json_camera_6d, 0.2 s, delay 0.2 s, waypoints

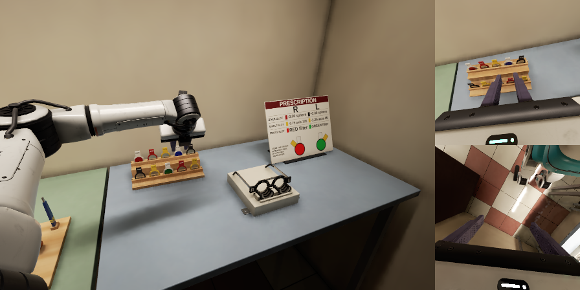R 388 185 -18, 0 90 43, -70 -31 65, 128. L -135 5 750, -22 35 91, 95 -14 29, 32. Base. Head 46 26. Camera 477, 0 -90 -43
{"right": {"position": [0.388, 0.185, -0.018], "rotation": [-0.718, 0.301, -0.628, -0.696, -0.310, 0.647], "gripper": 0.128}, "left": {"position": [-0.135, 0.005, 0.750], "rotation": [-0.228, -0.926, 0.302, 0.948, -0.140, 0.288], "gripper": 0.032}, "base": [0.000, 0.000, 0.000], "head": [0.799, 0.446]}

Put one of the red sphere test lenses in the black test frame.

{"right": {"position": [0.388, 0.185, -0.017], "rotation": [-0.717, 0.301, -0.628, -0.697, -0.310, 0.647], "gripper": 0.128}, "left": {"position": [-0.136, 0.048, 0.792], "rotation": [-0.227, -0.926, 0.302, 0.948, -0.139, 0.287], "gripper": 0.032}, "base": [0.000, 0.000, 0.000], "head": [0.793, 0.446]}
